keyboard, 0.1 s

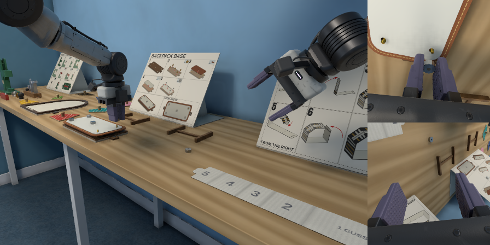R 174 101 529, -60 65 47, -51 -76 39, 71. L -226 210 816, 0 100 0, 65 0 76, 17. Base. Camera 275, 0 27 96, 100 1 0

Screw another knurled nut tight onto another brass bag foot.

L> f1 w1 x8
